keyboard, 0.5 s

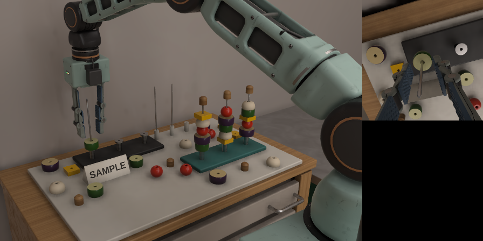R -232 402 952, -3 100 4, 81 0 59, 38. Base. Camera 517, 0 37 93, 100 0 0

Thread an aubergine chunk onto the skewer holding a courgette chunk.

> a19 r97 s8 i1 q1 j1 z17
